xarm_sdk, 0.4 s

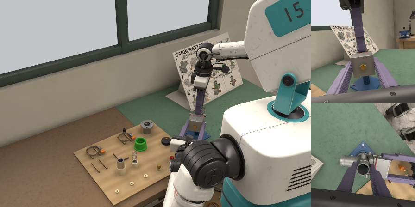R 546 -25 142, -1 2 -100, -78 62 2, 34. L 495 15 104, 78 -63 1, -63 -78 1, 55. Base. Camera -437 557 914, 78 -30 -55, -36 -93 1
right.set_servo_cartesian([545.6, -24.9, 142.0, 178.9, 0.5, -128.6])
right.set_gripper_position(228)
left.set_servo_cartesian([495.0, 15.4, 103.6, 59.9, -89.3, 81.4])
left.set_gripper_position(368)
base.move(0.0, 0.0, 0.0)

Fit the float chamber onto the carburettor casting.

right.set_servo_cartesian([547.8, -25.7, 141.0, 179.2, 0.7, -128.7])
right.set_gripper_position(2)
left.set_servo_cartesian([495.0, 15.4, 103.6, 57.6, -89.4, 83.8])
left.set_gripper_position(441)
base.move(0.1, -0.1, 0.0)
